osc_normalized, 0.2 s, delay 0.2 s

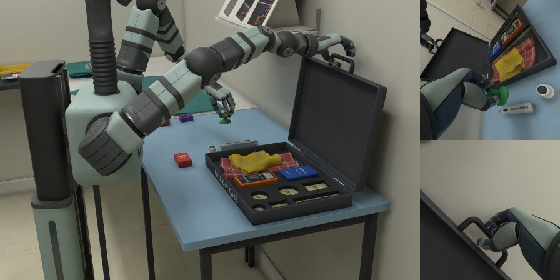R 717 114 1158, 68 17 -72, 69 19 70, 28, tips 12 19 105, 18 60 105, 3 60 105, -10 60 102. L 388 309 935, 24 2 -97, -69 70 -16, 13, tips 13 -26 104, 18 -50 106, 2 -52 106, -11 -45 102. Base. Camera 256 -1296 1484, 5 93 -37, 100 -6 -2

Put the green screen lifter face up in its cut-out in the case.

[-0.044, -0.012, 0.052, 0.000, 0.000, 0.000, 0.29, 0.000, 0.000, 0.000, 0.000, 0.000, 0.000, 0.000, 0.000, 0.000, 0.000, 0.000, 0.000, 0.000, 0.000, 0.000, 0.000, 0.000, 0.000, 0.99, 0.000, 0.000, 0.000, 0.000, 0.000, 0.000, 0.000, 0.000, 0.000, 0.000, 0.000, 0.000, 0.000, 0.000, 0.000]
